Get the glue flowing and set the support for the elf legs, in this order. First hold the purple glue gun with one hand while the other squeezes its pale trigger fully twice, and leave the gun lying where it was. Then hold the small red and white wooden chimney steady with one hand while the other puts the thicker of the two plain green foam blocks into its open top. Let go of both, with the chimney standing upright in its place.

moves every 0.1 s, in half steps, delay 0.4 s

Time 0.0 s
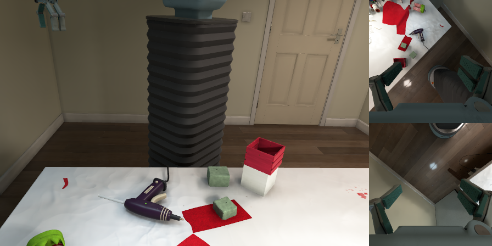C524 R377523506500600500575500433120e415484549 L523485440461590481428482567120e594453481

hold
R503500497497504497500 L495502494499500502500
R509502490491508489500 L489506488496500505500
R515502484484514483500 L481510480493500510500
R520502477480520477500 L473514471490500512500
R524500470475526472500 L469522465490500514500e480568477
R528496464474532469500 L465524464488500513500e468592469
R529492461475540465500 L462528461488500511500e464592472
R530490457478544464500 L462532459489498509460
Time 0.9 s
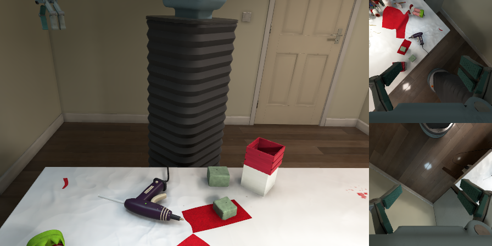C524 R380523503511599490567485427120e413485550 L519488436455587478429481568120e593459479

R531490453482548463500 L459540456488496507460
R535492448484554464460 L453554450486494504460
R536496444490560464460 L447564446485492500460
R535500442494560465460 L445570448487490496460
R537500440496562465460 L444570450490490491469
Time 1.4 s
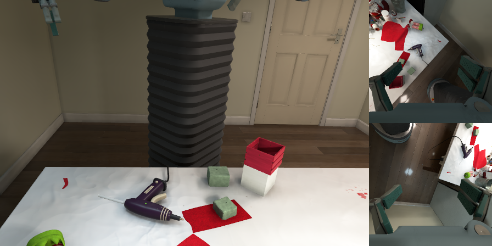C524 R388521491530588463527455415120e412488553 L510496426447580470431480569114e582482472

R534496443498562466475 L450564458493488488500
R535494448500562465500 L457558468496488484500
R534492450500562465500 L465552477501488482500
R533490454500560465500 L473542486503490482500
R532490455498556464500 L480536492503492482500
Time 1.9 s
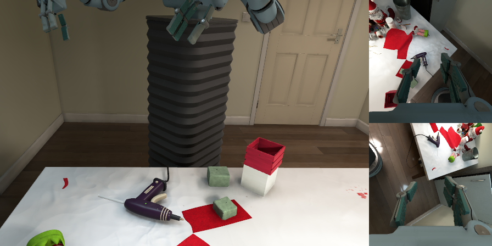C524 R397521476527577442463452420058e419498552 L495514412453579461425489566048e555504470

R528492463497550468500 L485528495505494485500
R522494469497544474500 L490520497503496489500
R521494473498538479500 L494512500502498492500
R517496478498530480500
R513498485498522485500
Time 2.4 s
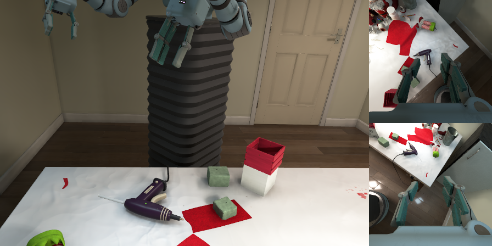C524 R405519464517570431416473453058e429503548 L488526408469587462420498560048e536508471

R509498490497518489500 L502500501
R506498494497510495500
L500500500
R500500500500500500500
hold
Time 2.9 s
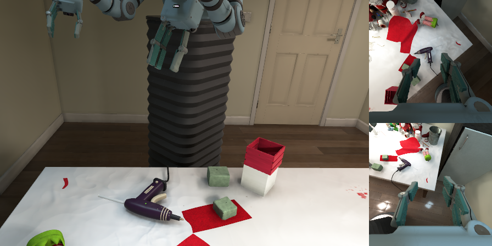C524 R409518459509567427404487476058e435504546 L487527408472588462420500559048e533508471

hold
R501502502 L499502502
R501508502e500510500 L500508500e498510499
R500518500e500520500 L500518500e498520499
R500528500e498528499 L500528500e498530499
R500534500e500536500 L500534500e500536500
R500544500e500542500 L500544500e499542502
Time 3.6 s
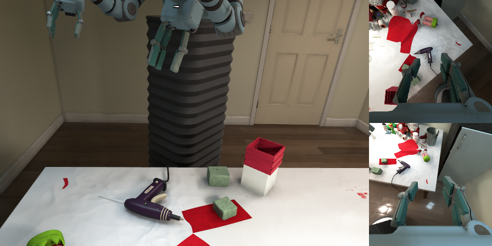C524 R410518458508566426403488479058e436506546 L487528408472588462420500559048e533508472

R500552500e501546502 L500552500e501548502
R500548500e499544502 L499548502e501546502
R500542500e500542500 L501542502e499544502
R499538502e500542500 L500538500e500542500
R499540502e500542500 L500540500e498542499
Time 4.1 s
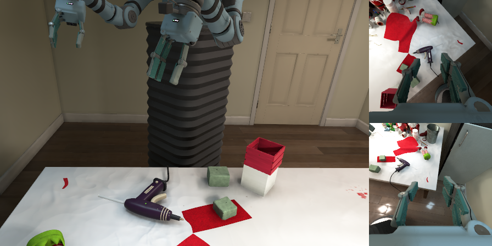C524 R410528458508567426403488479058e436516546 L487538407472588462420500559048e533519472

R500540500e500540500 L500538500e498540499
R500540500e500540500 L500540500e500542500
R500538500e500540500 L500538500e498540499
R500540500e500542500 L500542500e500542500
R500540500e500542500 L500540500e498542499
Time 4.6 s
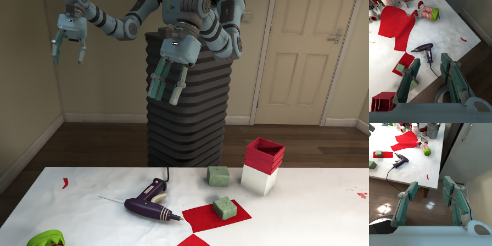C524 R410540458508566426403488479058e436527546 L488550408472588462420500559048e533530472

R500542500e500544500 L499542502e500544500
R500544500e500544500 L499542502e500544500
R499544502e500544500 L500544500e499544502
R501540502e500542500 L500540500e500542500
R502540501e500542500 L502540501e500542500
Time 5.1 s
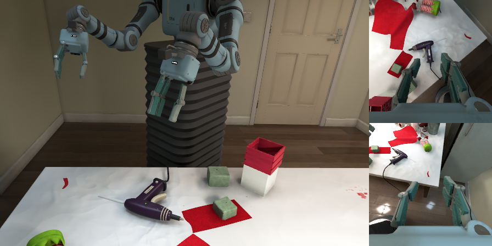C524 R410551458508566426403488479058e436539546 L487561407472588462420500559048e533541472

R500542500e500542500 L502542501e500542500
R500542500e500542500 L500542500e499542502
R500542500e500542500 L499542502e498542501
R500540500e500542500 L499540502e498542499
R499542502e500542500 L500542500e500542500
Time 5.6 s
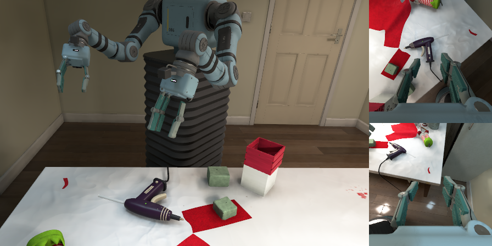C524 R410563458508566426403488479058e437550546 L488572407472588462420500559048e533553472

R499540502e500542500 L500540500e498542499
R500538500e500540500 L500538500e498540499
R500532500e499536498 L500532500e499538498
R500526500e499532498 L500526500e497532497
R500516500e499520498 L499516502e498522499
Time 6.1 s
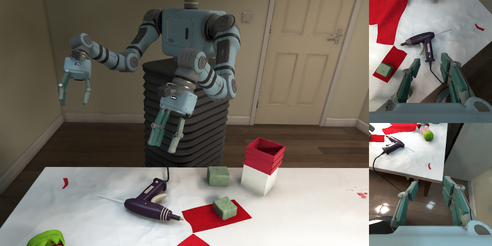C524 R410574458508567426403488479058e436562546 L488584408472588462420500559048e533564472

R500506500
L502502501
L502502501
hold
hold
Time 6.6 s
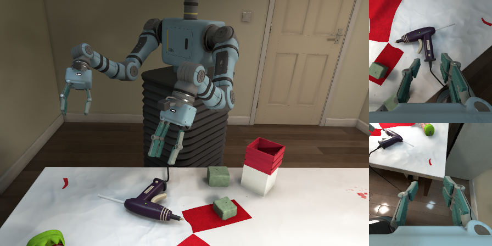C524 R410580458508566426403488479058e436568545 L487590408472588462420500559048e533571471

L495518496500498500500
L490534491500496500500
L490546486500496500500
L489552482498496499500
L486550483498496499500
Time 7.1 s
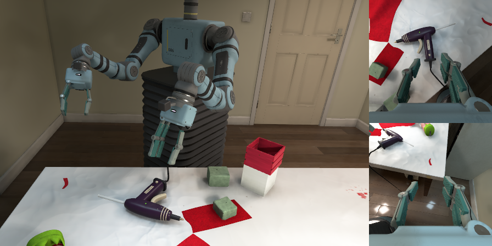C524 R410581458508566426403488479058e436568545 L487591407472588462419500559048e533571471

L488546484498494499500
L491538487
L493530489
L494520492498498499500
L497514495
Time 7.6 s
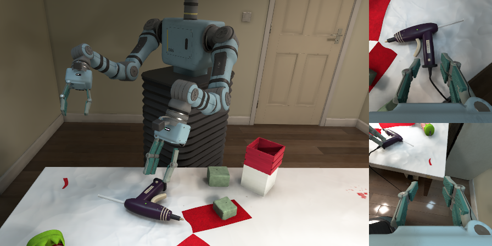C524 R410581458508567426403488479058e436568545 L484604403474589461417500556048e528573474

L499506498
hold
hold
L500500500500500500470
hold
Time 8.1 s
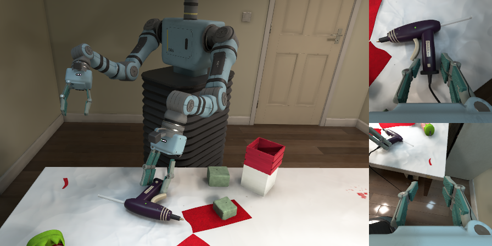C524 R410581458508566426403488479058e436568545 L483610401475588461416501554048e526573474

hold
hold
hold
hold
hold
hold
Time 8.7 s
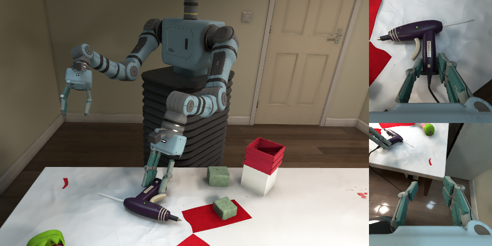C524 R410581458508566426403488479058e436568545 L483610401475588461416501554035e526573474

hold
hold
L500482500500502500500
L498460501499506502500
L491440501498512501500
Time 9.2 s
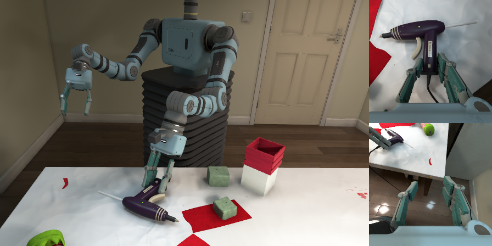C524 R410581458508566426403488479058e436568545 L483610401475588461416501554035e526573474

L483426501493518502500
L472422502489524503500
L462430507484528504500
L451442516486532506500
L441458528488536507500
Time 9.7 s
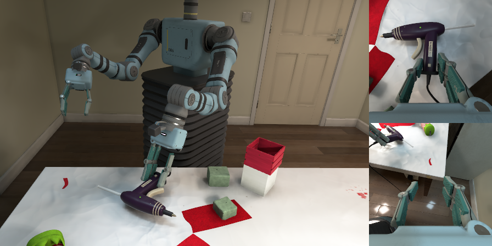C524 R410581458508567426403488479058e436568545 L481601401472588461420501559034e526570472

L433476542492536506500
L426490557494534505500
L422506570498534506500
L425516575505532506500
L427522580507530504500
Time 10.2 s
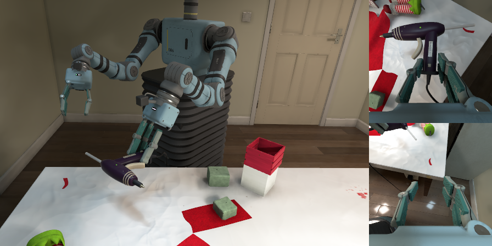C524 R410581458508567426403488479058e436568545 L469586405457582462439506579034e522568472

L433522584507528504500
L438522588509526505500
L444524589510524503500
L449520587510522501500
L456516583510520501500
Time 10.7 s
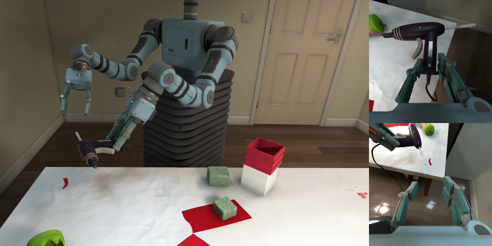C524 R410581458508567426403488479058e436568545 L449590424446581477465503594034e512573480

L467512574508518500500
L473508567506516502500
L479506554506512500500
L484504545504510499500
L490502534502508499500
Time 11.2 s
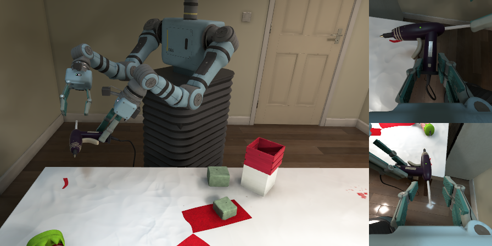C524 R410581458508567426403488479058e436568545 L436595445442581494483495598034e505576488

L494500525502506501500
L498498514
hold
hold
hold
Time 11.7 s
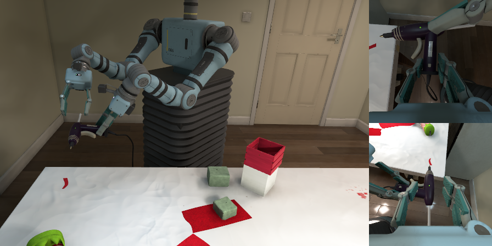C524 R410581458508567426403488479058e436568545 L431597459443582504494491599034e500578496

hold
hold
hold
hold
hold
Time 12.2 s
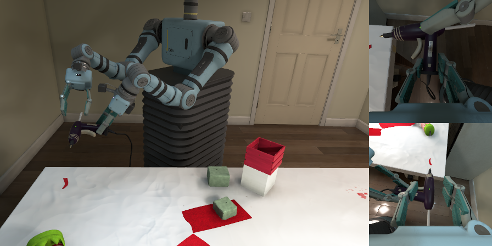C524 R410581458508566426403488479058e436568545 L430597460442582505495491599034e500578496

hold
hold
hold
R502512494499500498500
R502528486498502493500
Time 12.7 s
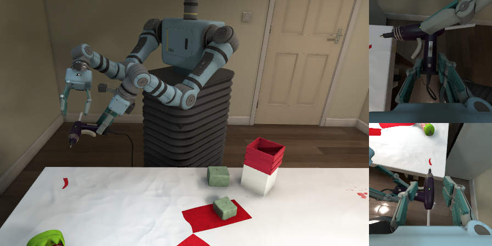C524 R410581458508566426403488479058e436568545 L430597460442582505495491599034e500578496

R502540480497502491500
R503544476496502493500
R502542473495502494500
R504538474495502494500
R503528478497502495500
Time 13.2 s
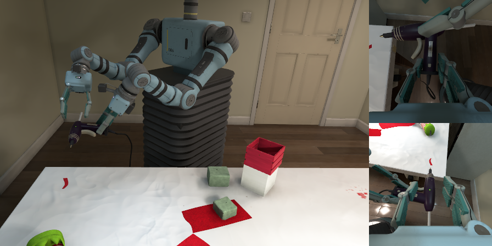C524 R410585456510566425402491480058e436568545 L430597460442582505495491599034e500578496

R503520482
R502514488
R501510490
R500506492
R501502496
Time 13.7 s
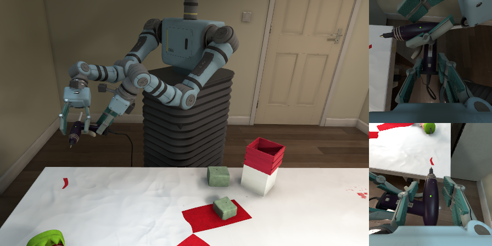C524 R411595449513563423402497480058e434565544 L430597460442582505495491599034e500578496

hold
R500500500
hold
R500498500500500500460
hold
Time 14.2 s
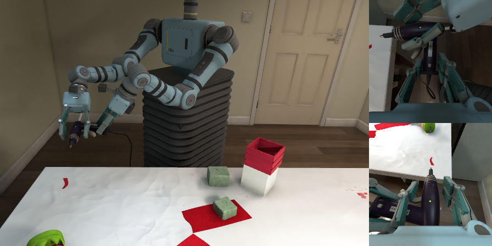C524 R411597447513563423402497481058e434563543 L430597460442582505495491599034e500578496

hold
hold
R502500501
hold
L499500502500498500514
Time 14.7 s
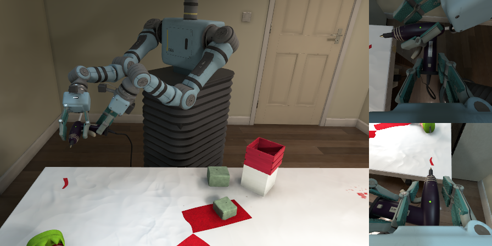C524 R411597446513563423402497481041e434562543 L430597460442582505495491599034e500578496

hold
hold
hold
L502498501
L509488499
